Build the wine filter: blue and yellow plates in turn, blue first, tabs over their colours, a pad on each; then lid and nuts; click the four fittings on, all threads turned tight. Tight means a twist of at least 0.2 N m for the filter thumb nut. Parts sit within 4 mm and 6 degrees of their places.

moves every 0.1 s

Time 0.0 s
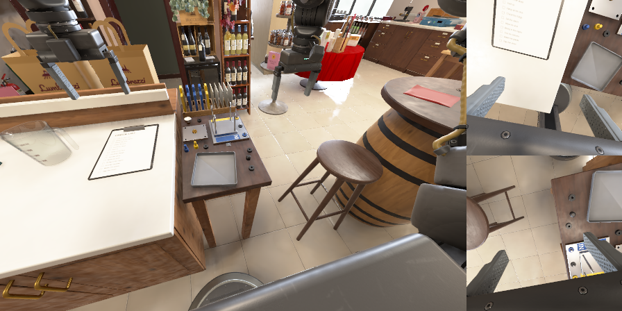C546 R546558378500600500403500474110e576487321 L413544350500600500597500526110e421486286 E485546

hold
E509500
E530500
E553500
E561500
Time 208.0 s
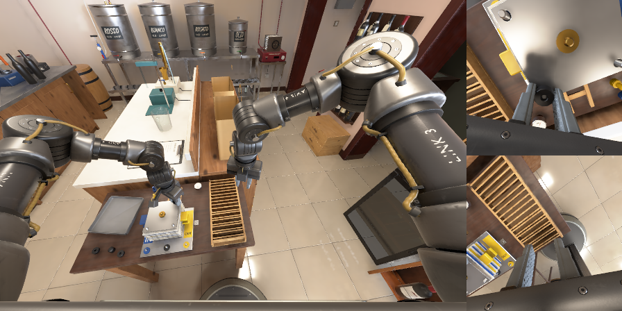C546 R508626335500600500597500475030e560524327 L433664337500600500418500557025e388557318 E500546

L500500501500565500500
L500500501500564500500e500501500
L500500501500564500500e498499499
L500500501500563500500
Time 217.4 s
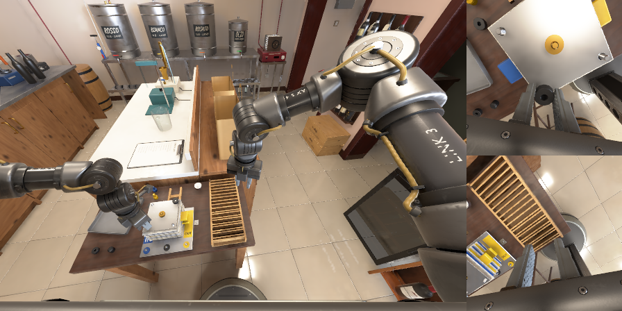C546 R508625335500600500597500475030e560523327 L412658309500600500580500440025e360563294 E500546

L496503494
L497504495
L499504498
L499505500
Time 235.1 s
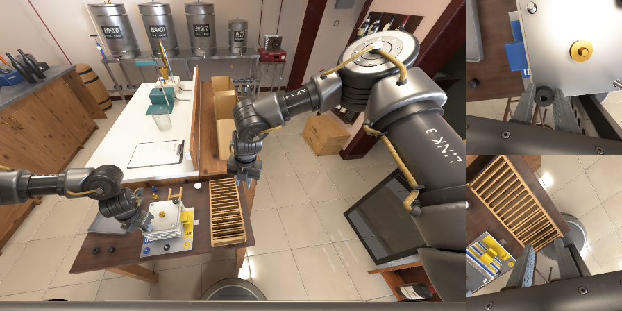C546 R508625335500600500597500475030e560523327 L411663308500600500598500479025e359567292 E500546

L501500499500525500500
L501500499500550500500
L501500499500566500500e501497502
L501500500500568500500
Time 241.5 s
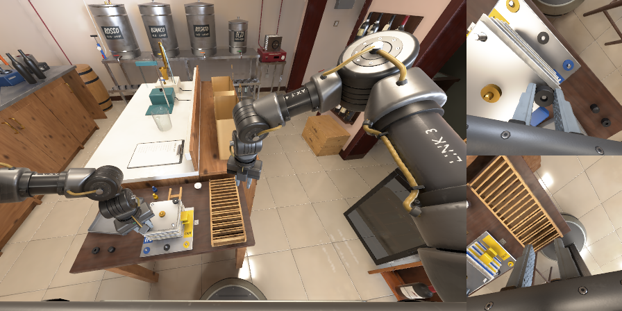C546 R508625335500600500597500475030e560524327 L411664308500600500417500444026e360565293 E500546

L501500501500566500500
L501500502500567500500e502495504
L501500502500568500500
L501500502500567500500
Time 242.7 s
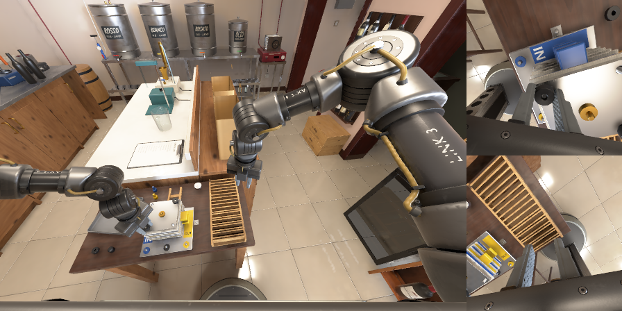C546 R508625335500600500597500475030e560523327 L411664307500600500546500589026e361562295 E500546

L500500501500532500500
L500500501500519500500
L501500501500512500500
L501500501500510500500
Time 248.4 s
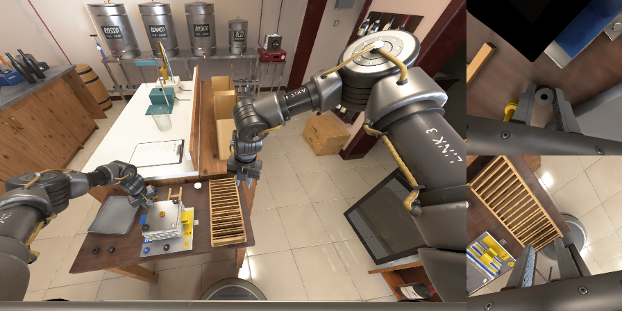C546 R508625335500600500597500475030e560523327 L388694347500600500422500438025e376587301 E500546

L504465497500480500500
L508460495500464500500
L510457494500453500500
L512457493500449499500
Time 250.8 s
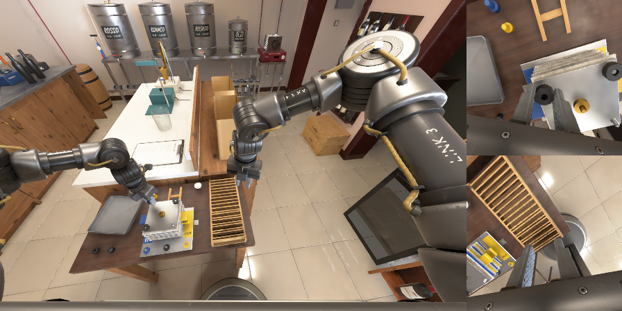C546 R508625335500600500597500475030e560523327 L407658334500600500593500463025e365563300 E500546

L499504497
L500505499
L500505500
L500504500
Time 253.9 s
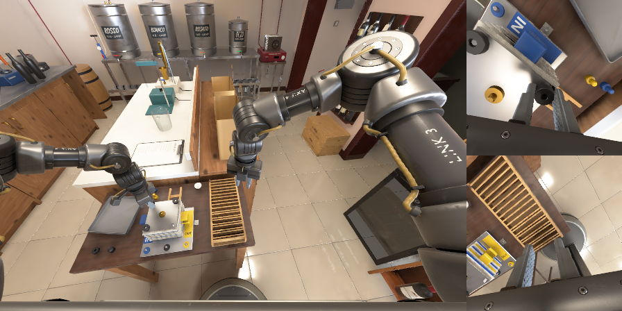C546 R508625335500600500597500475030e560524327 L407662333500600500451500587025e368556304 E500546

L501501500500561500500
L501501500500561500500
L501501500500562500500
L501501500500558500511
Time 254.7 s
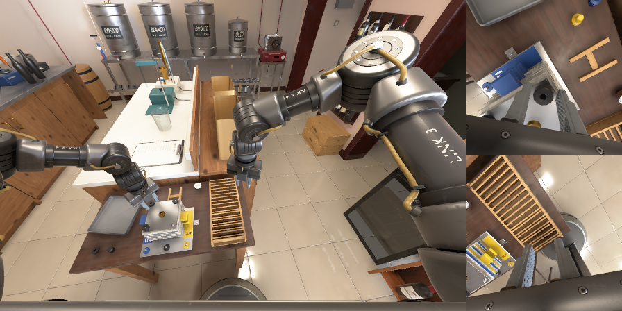C546 R508625335500600500597500475030e560523327 L407662333500600500554500584036e369554305 E500546

L500499499500436500500
L500500500500433500500e497506497
L499501500500434500500
L500500501500434500500
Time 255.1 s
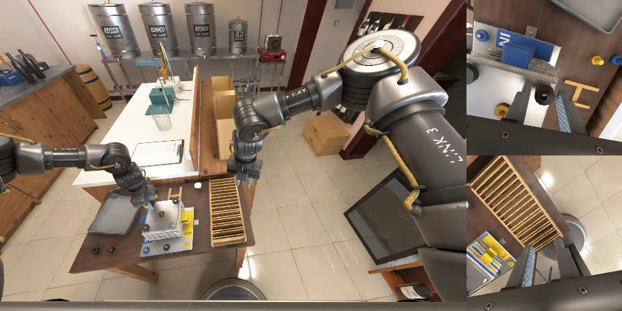C546 R508625335500600500597500475030e560523327 L407662333500600500470500595036e368556304 E500546

L500499500500434500500
L500500499500433500500
L500500499500434500500e498506497
L500500500500433500500
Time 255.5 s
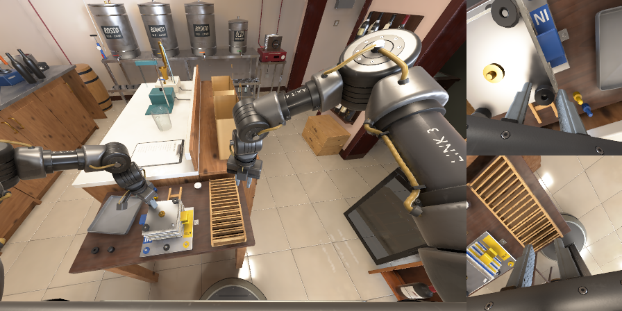C546 R508625335500600500597500474030e560523327 L407662333500600500407500537036e367560302 E500546

L500500501500433500500
L500501500500434500500
L500500499500433500500e498506497
L501499499500433500500
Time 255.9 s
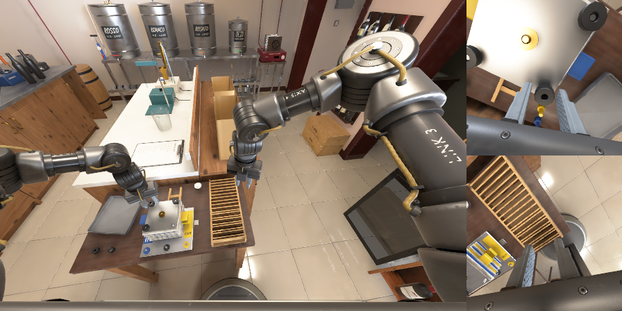C546 R508625335500600500597500475030e560524327 L407663333500600500414500450036e366563300 E500546

L501499499500433500500
L501500500500433500500
L500500500500433500500e499505498
L500500500500433500500
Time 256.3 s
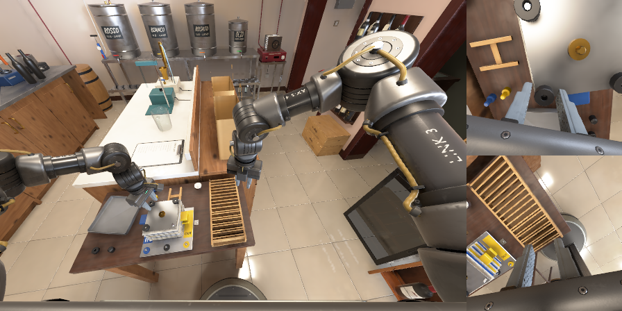C546 R508625335500600500597500475030e560523327 L407662333500600500487500401036e365566299 E500546

L500500500500434500500
L500500500500433500500
L500500499500434500500
L500500500500434500500e499504498
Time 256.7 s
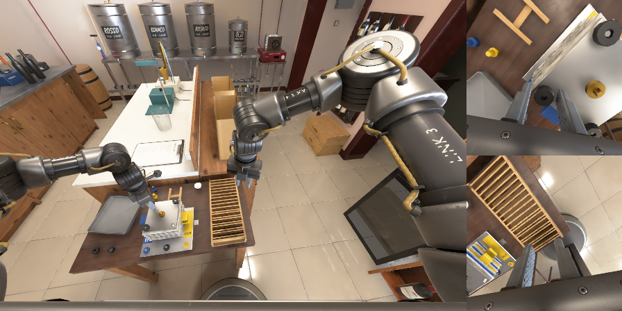C546 R508625335500600500597500475030e560523327 L407662333500600500569500427036e365569298 E500546

L500500500500433500500
L500499501500437500464
L501500500500457500500
L500501499500484500500
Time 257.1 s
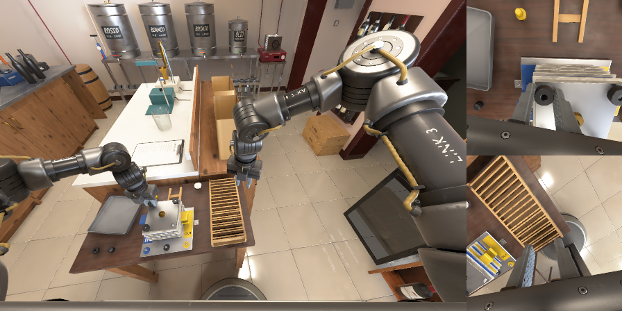C546 R508625335500600500597500475030e560523327 L407662333500600500600501499026e365571297 E500546

L501501499500520499500
L501501499500548499500e500493502
L501501499500563500500
L500501499500567500500
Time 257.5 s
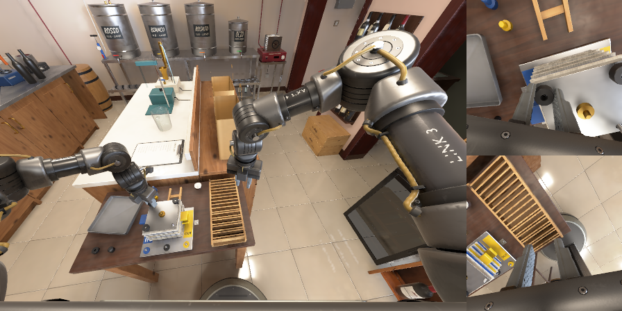C546 R508625335500600500597500475030e560523327 L407662333500600500588500453026e365569298 E500546

L500501499500568500500
L500501500500568500500
L500501500500567500500e502492504
L500501500500567500500
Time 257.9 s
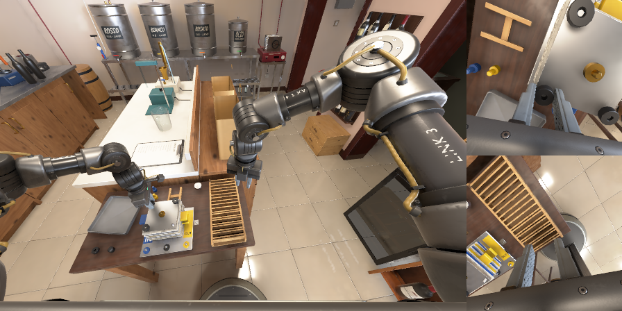C546 R508625335500600500597500475030e560523327 L407662333500600500517500401026e365567299 E500546

L500501500500566500500
L500501500500566500500
L500501500500567500500
L500501500500567500500e502491504
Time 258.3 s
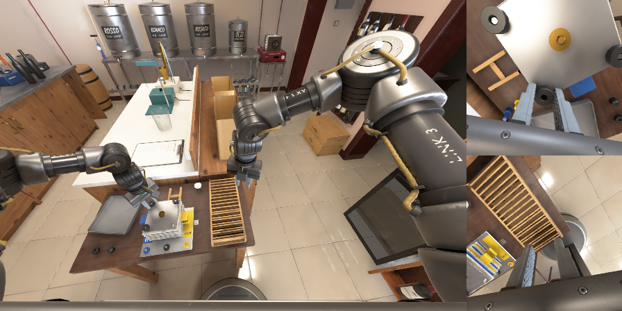C546 R508625335500600500597500475030e560523327 L407662333500600500434500425026e365565300 E500546

L500501501500567500500
L500501501500567500500
L500501501500566500500
L500501501500566500500
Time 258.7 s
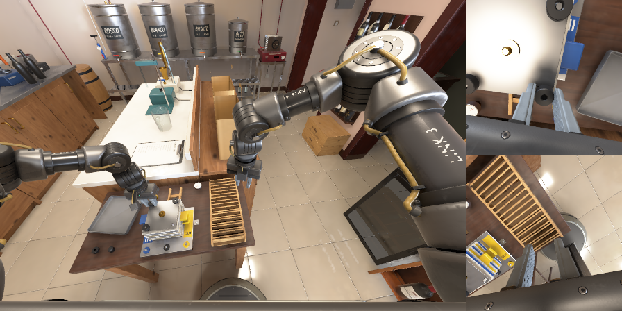C546 R508625335500600500597500475030e560523327 L407662333500600500400500505026e366561301 E500546

L501501501500567500500e503492504
L501501501500568500500
L501501501500568500500
L501501501500567500500e503491504
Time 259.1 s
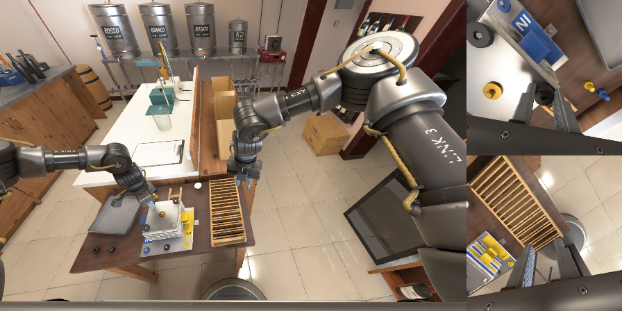C546 R508625335500600500597500475030e560524327 L407663333500600500443500582026e367559303 E500546

L501501501500566500500
L501501500500566500500
L501501500500566500500e505491505
L501501500500562500510
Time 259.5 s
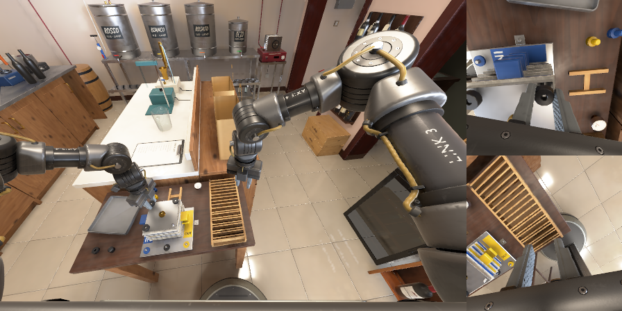C546 R508625335500600500597500475030e560524327 L407663333500600500528500596026e369555304 E500546

L501501500500542500500
L501501500500521500500
hold
hold
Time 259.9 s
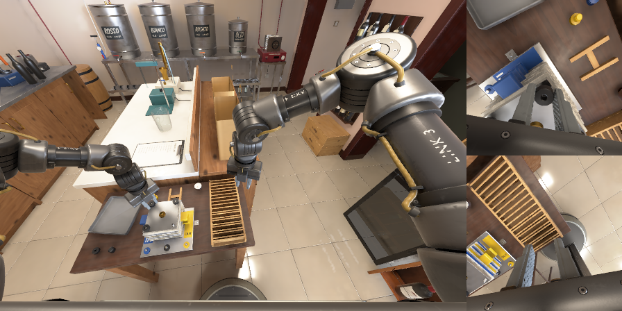C546 R508626335500600500597500475030e560524327 L407663333500600500563500578026e370554305 E500546

hold
hold
hold
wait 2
L500499500500475500500
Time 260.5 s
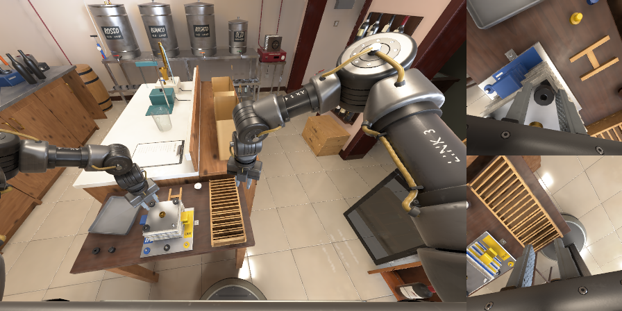C546 R508626335500600500597500475030e560524327 L407664333500600500562500578036e370555305 E500546

L500499500500450500500
L500500500500435500500
L501501499500434500500e496508496
L500500500500433500500
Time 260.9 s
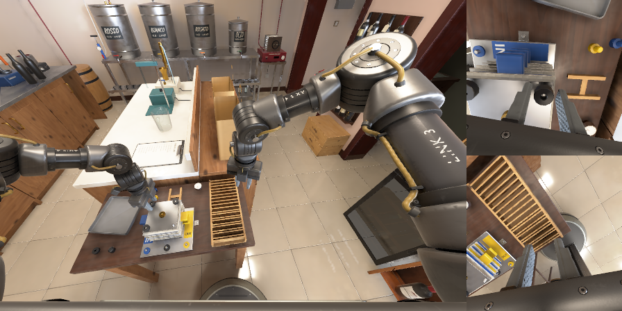C546 R508626335500600500597500475030e560524327 L407663333500600500492500600036e368557304 E500546

L500499500500434500500
L500499500500433500500e497507496
L501500500500434500500
L501500500500433500500
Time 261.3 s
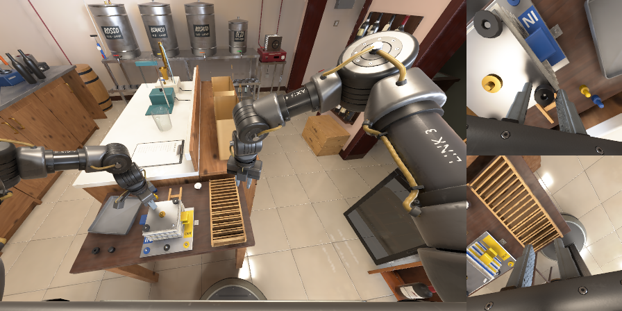C546 R508625335500600500597500474030e560524327 L407663333500600500417500556036e367560302 E500546

L500500500500434500500
L500500499500433500500e498507497
L500500499500433501500
L500500500500433501500
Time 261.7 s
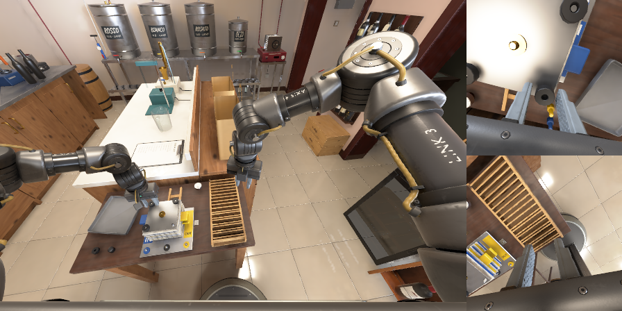C546 R508625335500600500597500475030e560524327 L407663333500600500405500469036e366563301 E500546

L500500500500434500500e498506497
L500500500500434500500
L500500500500434500500
L500500500500434500500
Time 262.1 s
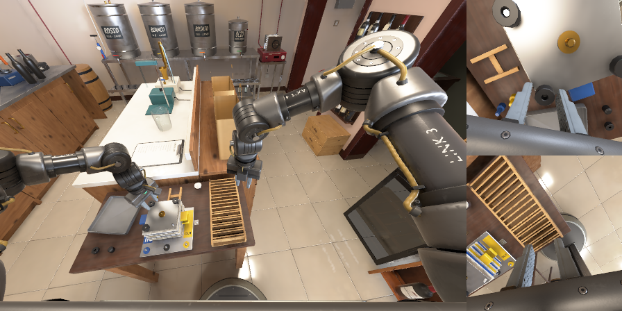C546 R508625335500600500597500475030e560523327 L407662333500600500465500406036e365565300 E500546

L500500499500434500500e499504498
L501500500500433500500
L501500500500433500500
L500500500500433500500
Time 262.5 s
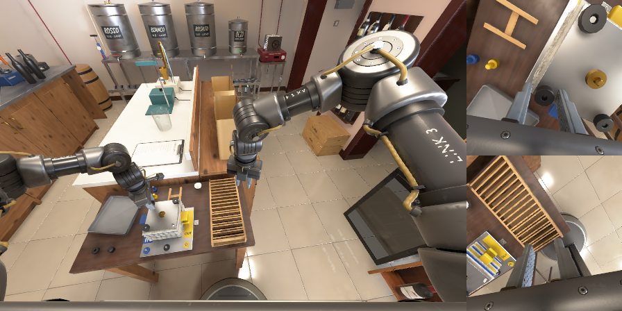C546 R508625335500600500597500474030e560523327 L407663333500600500551500414036e365568299 E500546

L500500500500433500500
L500500499500433500500e499504498
L500500500500437500464
L500500500500457500500
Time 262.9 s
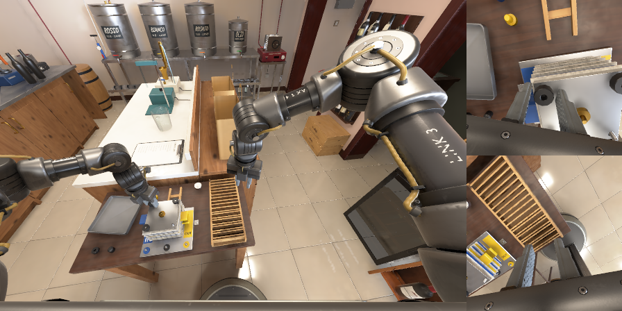C546 R508625335500600500597500475030e560523327 L407663333500600500599500486036e365570298 E500546

L500500500500485500500
L500500500500520500500
L501499500500548500500
L501499500500563500500
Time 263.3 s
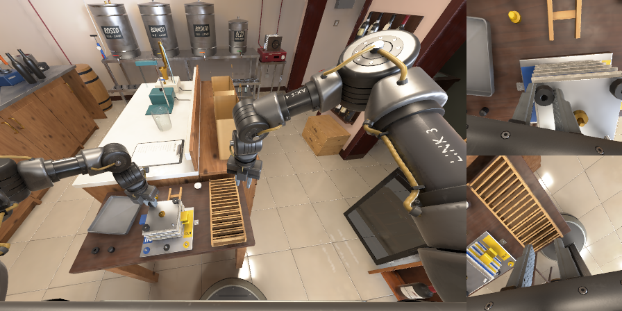C546 R508625335500600500597500475030e560523327 L407663333500600500596500473026e365570298 E500546

L501499500500566500500e501492503
L500499500500566500500
L500499500500566500500
L500499500500567500500
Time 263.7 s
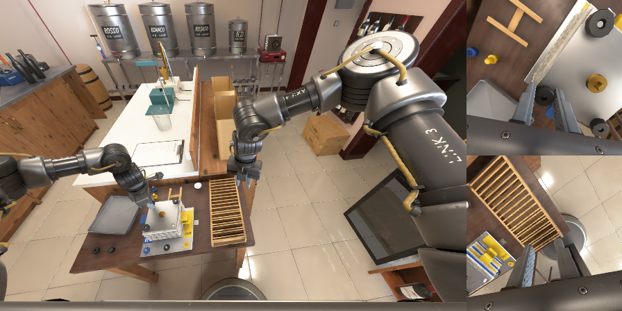C546 R508625335500600500597500475030e560524327 L407663333500600500539500408026e365568298 E500546

L500499500500567500500e502492504
L500499500500567500500
L500499500500567500500
L500499500500567500500e502492504
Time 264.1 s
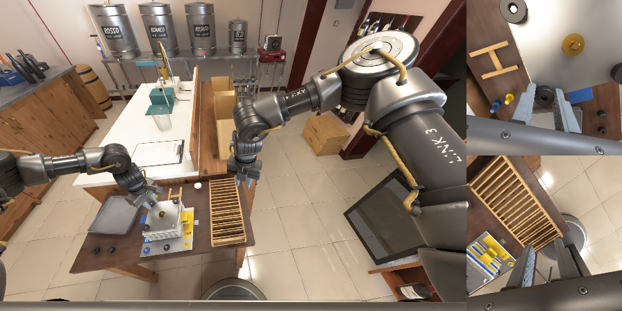C546 R508625335500600500597500475030e560524327 L407663333500600500453500412026e365566299 E500546

L500499500500567500500
L500499500500567500500
L500500500500567500500
L500500501500567500500e504492505
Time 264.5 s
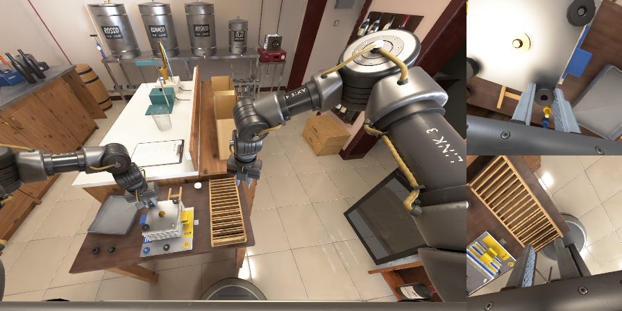C546 R508625335500600500597500475030e560523327 L407663333500600500401500483026e366562301 E500546

L500500501500566500500
L501500501500566500500
L501500501500567500500
L501500500500567500500e504491505
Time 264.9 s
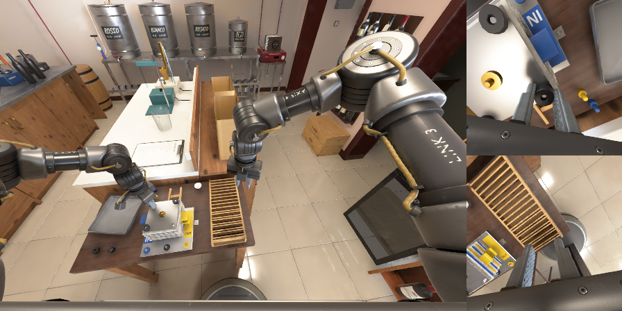C546 R508625335500600500597500475030e560524327 L407663333500600500425500567026e367560302 E500546

L501500500500567500500
L501500500500566500500
L501500500500566500500
L501500500500567500500e505491505
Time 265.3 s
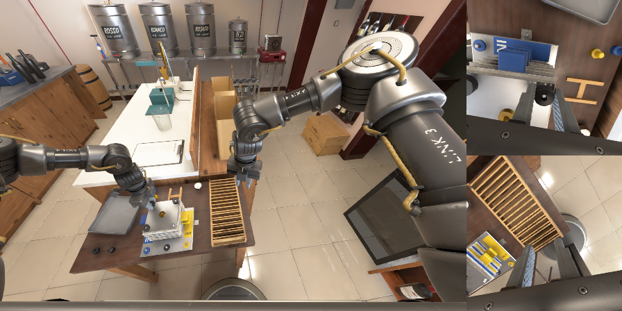C546 R508625335500600500597500475030e560524327 L407663333500600500505500600026e369557304 E500546

L501500500500563500510
L501500500500543500500
L501499500500517500500
L500499500500481500500
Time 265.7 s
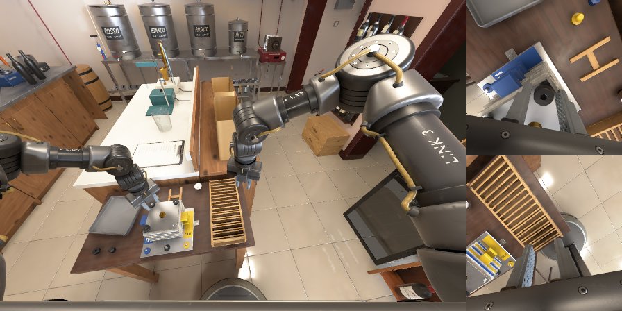C546 R508627335500600500597500475030e560525327 L407665333500600500561500579036e370556305 E500546

L500500500500452500500
L499501499500436500500e497507497
L500500500500433500500
L500499500500433500500
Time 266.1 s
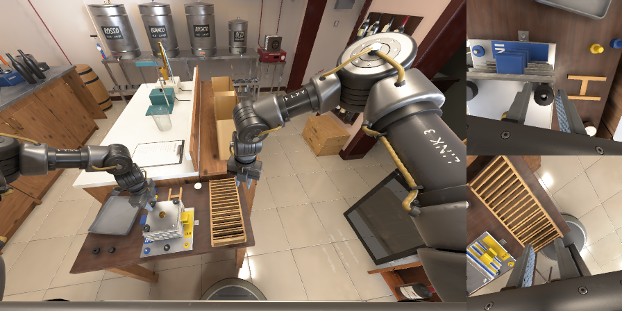C546 R508626335500600500597500475030e560524327 L407664333500600500492500600036e369557304 E500546

L501499500500434500500
L500500499500434500500
L500500499500433500500e498508497
L500500500500433500500
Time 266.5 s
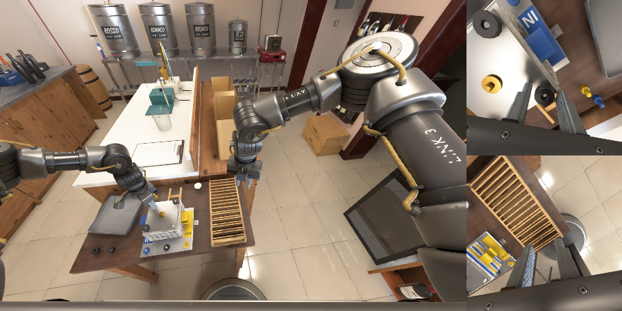C546 R508625335500600500597500475030e560524327 L407663333500600500417500556036e367561302 E500546

L500500500500433500500
L500500500500433500500e498507497
L500500500500433501500
L500500500500434501500
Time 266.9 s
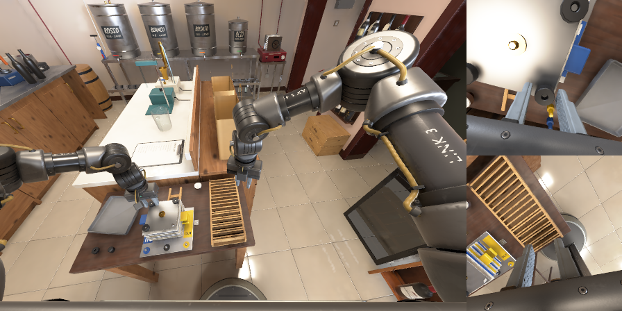C546 R508625335500600500597500475030e560523327 L407663333500600500405500469036e366563301 E500546

L500500500500434500500
L500500500500433500500e498505497
L500500500500433500500
L501499500500434500500
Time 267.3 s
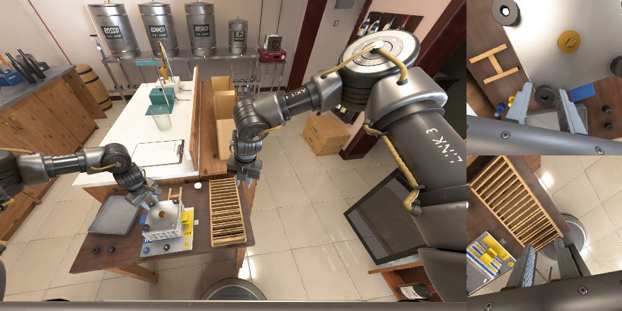C546 R508625335500600500597500475030e560523327 L407663333500600500465500406036e366565300 E500546

L501500499500434500500
L500500500500434500500e499504498
L500500499500434500500
L500499500500434500500
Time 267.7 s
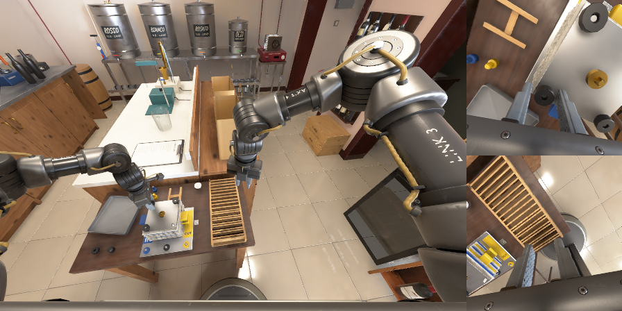C546 R508625335500600500597500475030e560523327 L407663333500600500551500414036e365568299 E500546

L500500500500433500500
L500500500500433500500
L500500500500436500464e500506498
L500500499500458500500
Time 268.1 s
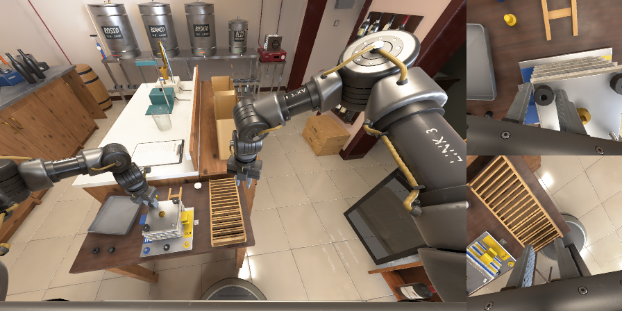C546 R508625335500600500597500475030e560523327 L407663333500600500599500486036e365571297 E500546

L500500500500480500500
hold
hold
hold
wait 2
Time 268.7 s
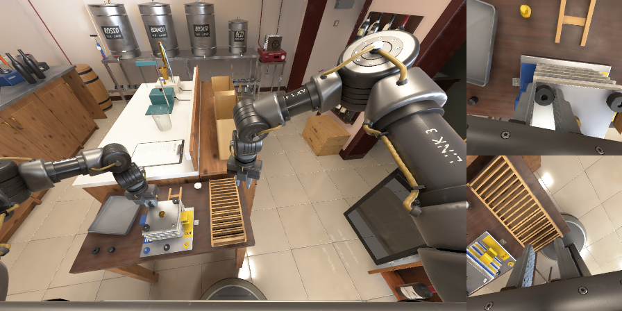C546 R508625335500600500597500475030e560523327 L407663333500600500600500503025e365571297 E500546

L501500500500525500500
L501500500500550500500
L501500500500565500500e500491503
L501500500500566500500
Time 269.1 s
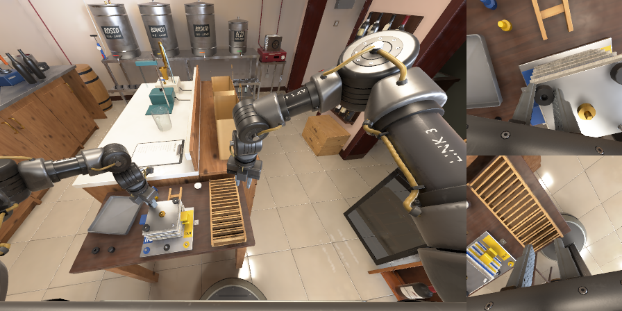C546 R508625335500600500597500475030e560523327 L407663333500600500588500452025e365570298 E500546

L500500500500567500500
L500500500500566500500
L500500500500567500500
L500500500500566500500e502492504
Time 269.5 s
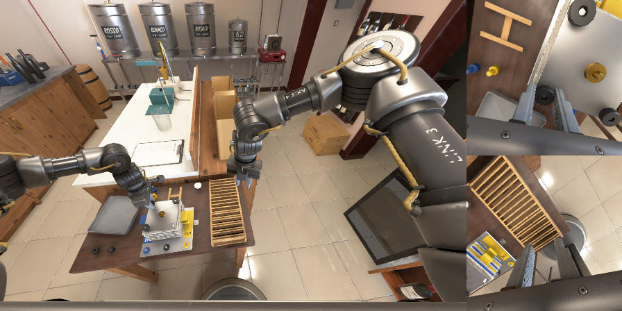C546 R508625335500600500597500475030e560523327 L407663333500600500518500402025e365568299 E500546

L500500500500567500500
L500500500500567500500
L500500500500567500500
L500500500500567500500e503491505
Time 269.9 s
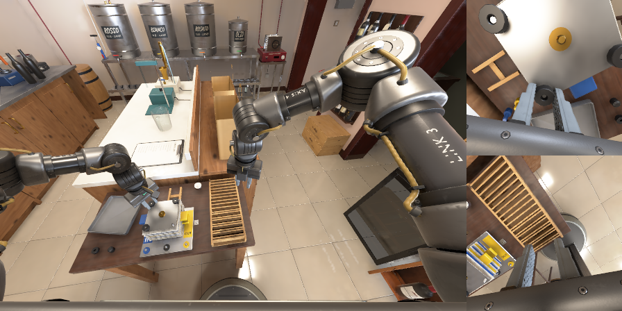C546 R508625335500600500597500475030e560523327 L407663333500600500434500425025e365565300 E500546

L500500500500567500500
L500500500500567500500
L500500500500566500500
L501500500500566500500
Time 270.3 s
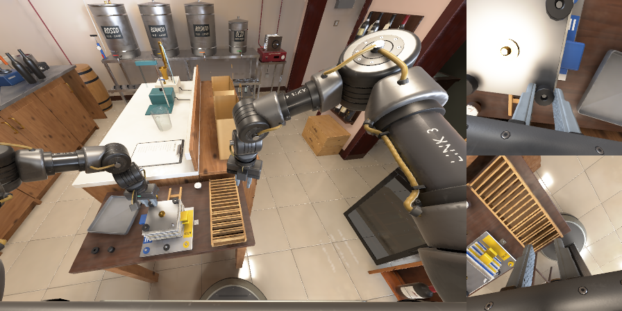C546 R508625335500600500597500475030e560523327 L407663333500600500400500505025e366561301 E500546

L501500500500567500500e504491505
L501500500501567500500
L501500500501567500500
L501500500500567500500
